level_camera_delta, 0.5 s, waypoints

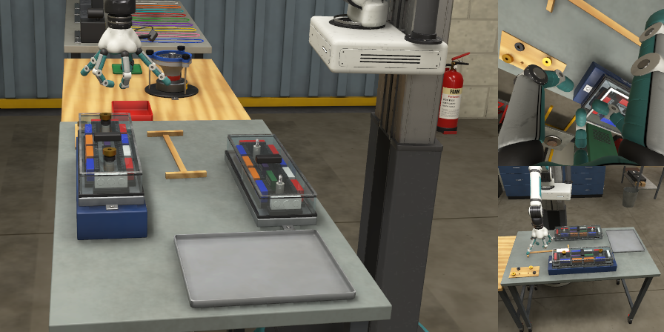R -297 550 2026, 0 100 0, -23 0 -97, 39, tips 0 -31 136, 112 -36 130, 15 21 133, -15 21 132, -113 -37 129. Base. Camera 1583, 2 35 94, 100 -5 0

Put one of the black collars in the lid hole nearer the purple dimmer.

R413580547500502500497t500505497i502499498m500500499r499500500l499500499 B500500500
